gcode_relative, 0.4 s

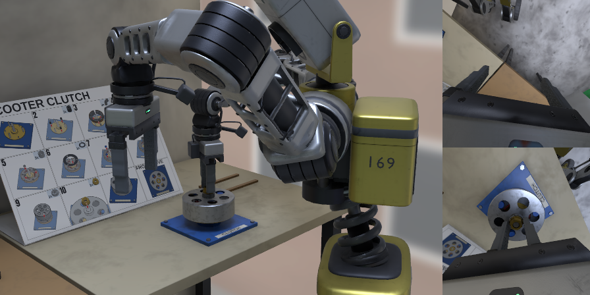R 344 -230 108, 0 0 -100, -57 82 0, 30. L 319 248 296, 0 0 -100, 0 100 0, 110. Base. Camera -76 1138 618, 26 -92 -28, -96 -27 -1

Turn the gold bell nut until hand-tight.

T1 G91 G1 X0.1 Y0.4 Z0.2 A0.0 B0.0 C0.5 S0.2
